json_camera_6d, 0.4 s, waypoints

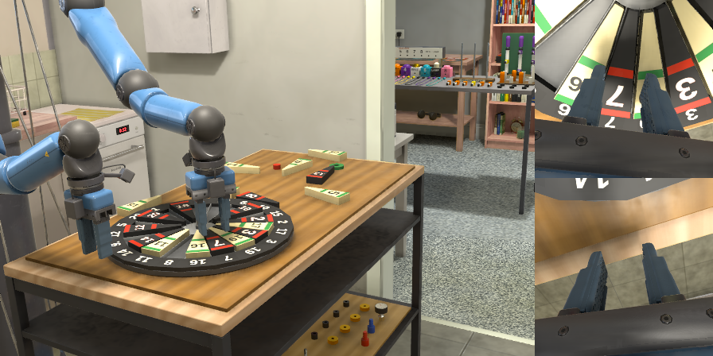R -338 141 1311, 8 96 27, 78 11 -61, 39. L -114 103 1405, 5 96 29, 92 -16 36, 39. Base. Camera 569, -5 -96 -29
{"right": {"position": [-0.338, 0.141, 1.311], "rotation": [0.616, -0.262, 0.743, 0.783, 0.108, -0.612], "gripper": 0.039}, "left": {"position": [-0.114, 0.103, 1.405], "rotation": [-0.390, -0.250, 0.886, 0.920, -0.156, 0.360], "gripper": 0.039}, "base": [0.000, 0.000, 0.000]}

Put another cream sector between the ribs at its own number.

{"right": {"position": [-0.337, 0.140, 1.312], "rotation": [0.617, -0.259, 0.743, 0.783, 0.107, -0.612], "gripper": 0.039}, "left": {"position": [-0.113, 0.102, 1.406], "rotation": [-0.391, -0.249, 0.886, 0.919, -0.156, 0.362], "gripper": 0.039}, "base": [0.001, 0.075, 0.000]}
